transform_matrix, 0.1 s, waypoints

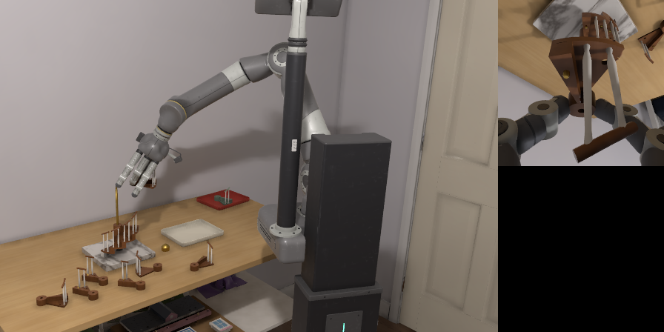R 423 535 291, 16 47 -87, -95 32 0, 21, tips 0 -22 175, 30 99 175, 0 22 177, -30 99 175. Base. Camera -1366 643 873, 92 -26 -29, -26 -96 4
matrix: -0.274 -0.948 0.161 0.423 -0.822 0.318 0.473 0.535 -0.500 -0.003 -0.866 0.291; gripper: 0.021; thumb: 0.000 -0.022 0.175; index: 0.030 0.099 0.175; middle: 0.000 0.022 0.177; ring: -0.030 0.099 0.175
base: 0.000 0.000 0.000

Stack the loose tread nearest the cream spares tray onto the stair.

matrix: -0.033 -0.999 0.011 0.433 -0.863 0.034 0.504 0.585 -0.504 0.008 -0.864 0.309; gripper: 0.006; thumb: 0.000 -0.001 0.166; middle: 0.000 -0.011 0.162
base: 0.000 0.000 -0.001
